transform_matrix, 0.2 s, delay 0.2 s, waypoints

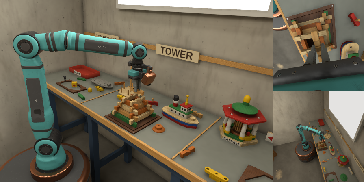R 578 -134 182, 0 0 -100, 91 41 0, 15. Base. Camera 155 -1129 636, 36 85 -40, 93 -38 4
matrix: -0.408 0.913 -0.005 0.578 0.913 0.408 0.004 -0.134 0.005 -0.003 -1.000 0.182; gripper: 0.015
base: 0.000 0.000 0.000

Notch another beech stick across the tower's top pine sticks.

matrix: -0.408 0.913 -0.005 0.579 0.913 0.408 0.004 -0.134 0.006 -0.003 -1.000 0.170; gripper: 0.000
